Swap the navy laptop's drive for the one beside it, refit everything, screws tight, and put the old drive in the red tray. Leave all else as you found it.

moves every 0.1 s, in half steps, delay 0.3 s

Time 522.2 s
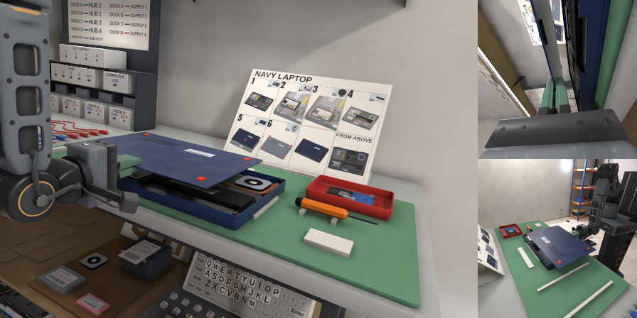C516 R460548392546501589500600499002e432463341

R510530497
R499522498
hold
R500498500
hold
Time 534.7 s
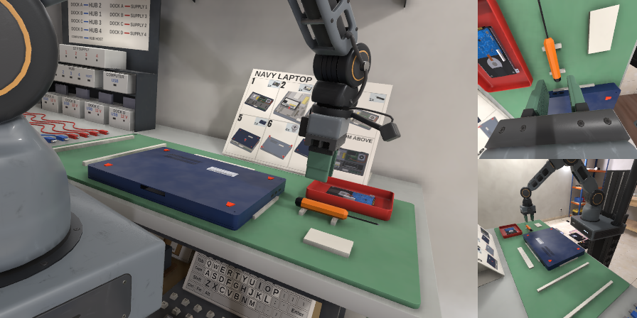C516 R544547388499600500453499412034e492446347

R500500500
hold
hold
hold
hold
hold
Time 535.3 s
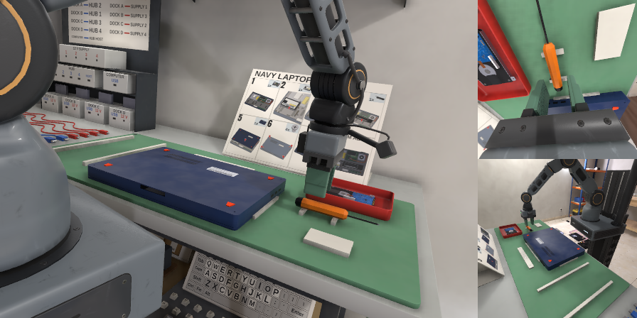C516 R544551388500600500453500412034e493447348

hold
R490522510
R483542519
R485548515
R496540505500502500500
R499524498
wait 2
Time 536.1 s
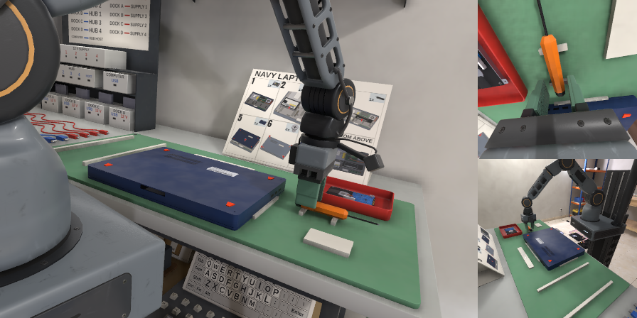C516 R541560391500600500453500412034e495451352

R500500500500500500497
hold
hold
R500500500500500500497
hold
R500500500500500500497
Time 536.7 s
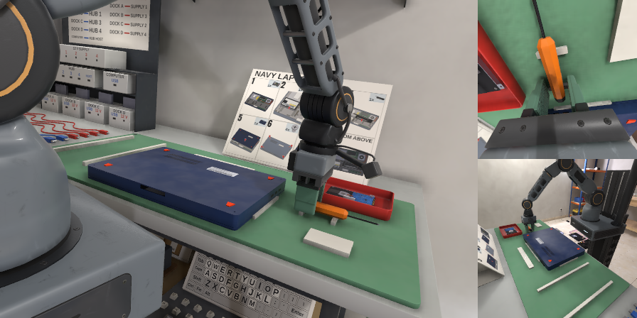C516 R541561391500600500452500412031e495451352

hold
R500500500500500500497
hold
R500500500500500500497
hold
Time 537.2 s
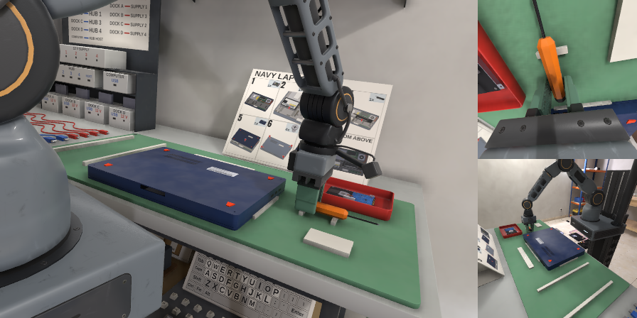C516 R541561391500600500452500412022e495451352

R500500500500500500497
hold
hold
R500500500500500500496
R500500500500500500509
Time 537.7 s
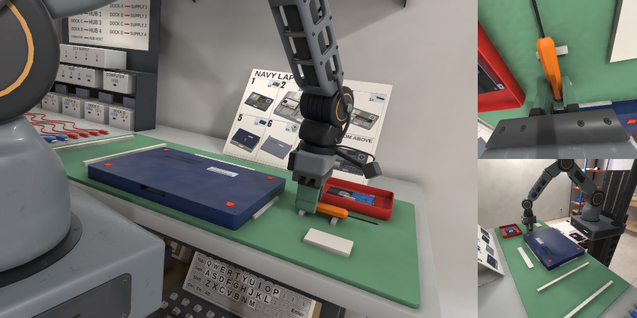C516 R541561391500600500452500412018e495451352

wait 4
R500476500501500502500
R497452502502500503500
R485446506508500514500
R472456511513498527500
R466466517518498536500
R464470518519498538500
R461474517521500538500
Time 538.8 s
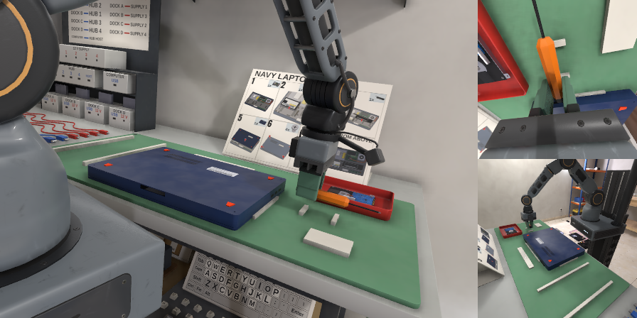C516 R539553392493600504452500412018e493447349

R461474517521500538500
R463476516519500538500
R469480515517498534500
R483502507513498523500
R498520501506500510500
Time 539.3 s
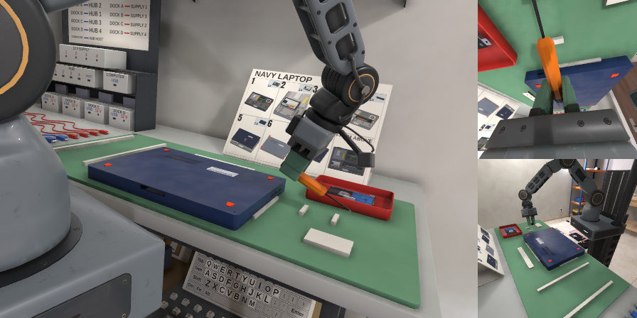C516 R529545396461590520453500412018e495448347

R505520497
R509506495
R510492494497500495500
R514482492494500490500
R521474488492500482500
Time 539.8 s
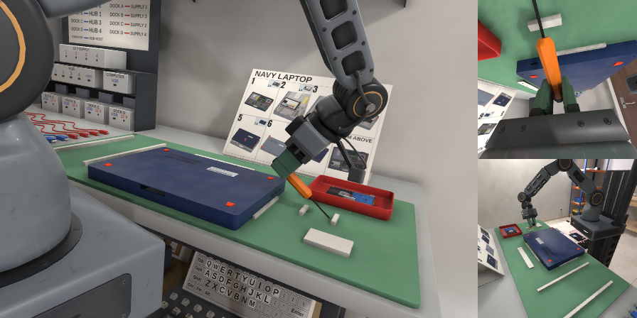C516 R527546397449582526454500411018e499451347

R528470484490500478500
R532468484486500476500
R536468482485500474500
R539470480487500473500
R543474478487500473500
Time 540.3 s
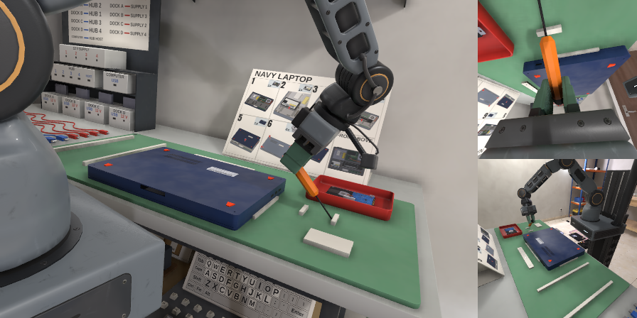C516 R532541394460589521454500411019e495446345

R545480477485500474500
R545484477485500474500
R541488479486500476500
R538492481489500476500
R531494485491500480500
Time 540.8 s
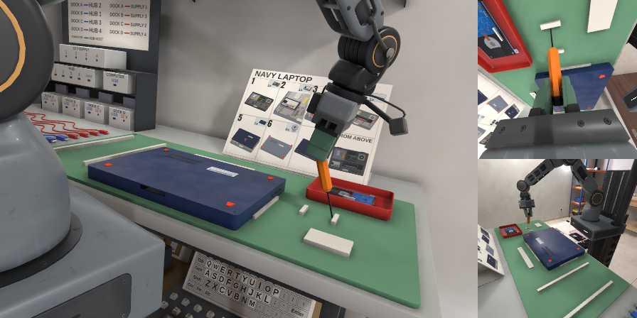C516 R543534389483598509454500411019e491442342

R521498488492500486500
R512504493
R503512498
R500514500
R500516500
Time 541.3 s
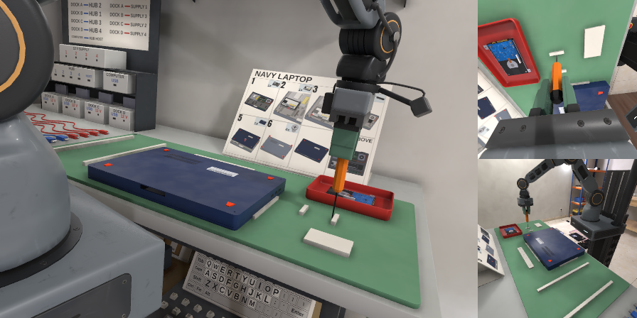C516 R551533385499600500454500411019e491442342

R500518500500500500500
R500516500
hold
hold
hold
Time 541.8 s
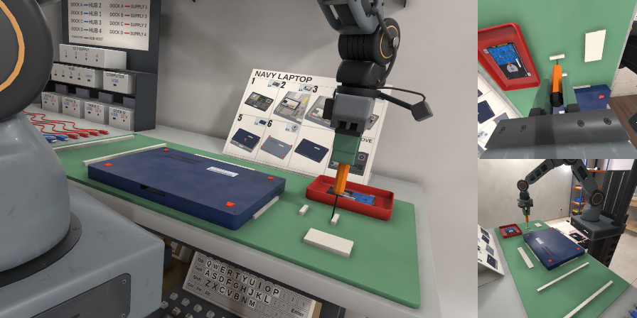C516 R552535385500600500454500411019e491443343

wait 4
R495504503
R493504504
hold
hold
R498504501
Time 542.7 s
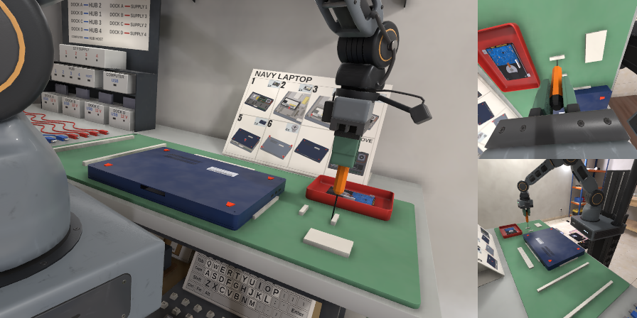C516 R551536385500600500454500411019e491442343

hold
R498504501500500500490
hold
hold
hold
hold
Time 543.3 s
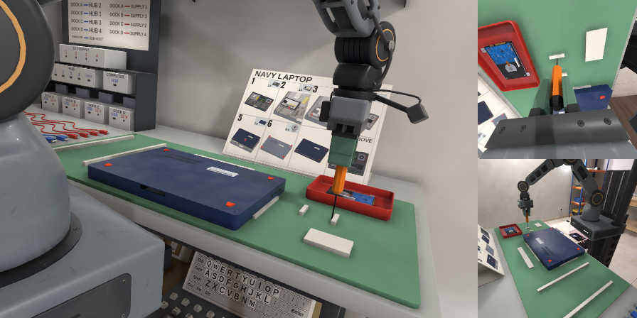C516 R551536385501600500454500411019e491442343

hold
hold
R498490501
R497474502501496502500
R490456508501480502500
R485448518500464500500
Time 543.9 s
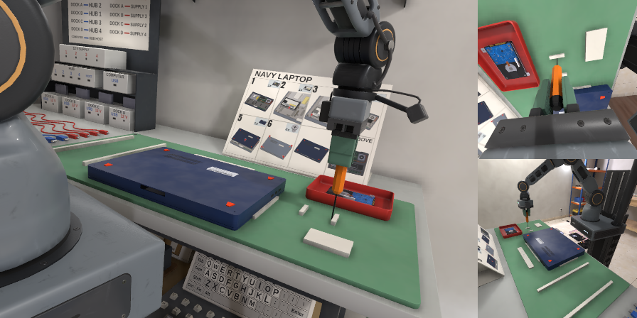C516 R550535385500600500454500411018e491442343

R469458547500456500500
R452472575500452500500
R440488590500452500500
R438496594500452500500
R438500594500452500500
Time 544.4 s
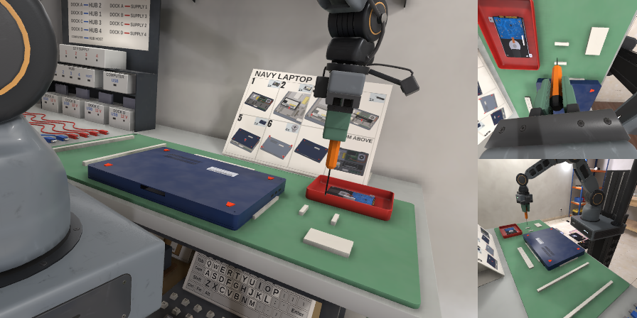C516 R544525394500600500483500401018e486439344

R438500594501454502500
R438500594501454502500
R440500593500454500500
R439500596502452499500
R441502592503452501500
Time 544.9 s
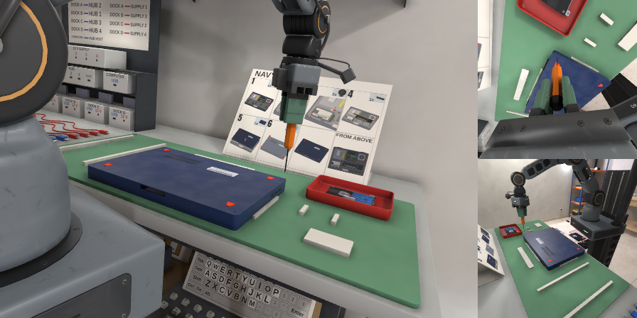C516 R530524417500600499522500402018e482443354

R450512578501454502500
R462524560500454500500
R478532535500452500500
R491530517502456499500
R497520504503472501500
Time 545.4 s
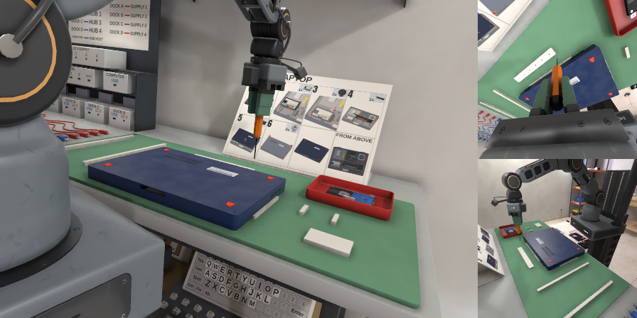C516 R514527441500600499564499423018e477454369

hold
R502500499500500500500
hold
hold
hold
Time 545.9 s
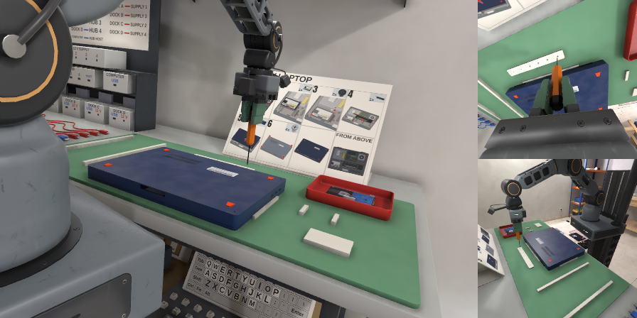C516 R513531443500600500579500439018e477457371

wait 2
R498502501
R498506501
R500510500
R500510500
R500510500
R500508500
R500502500
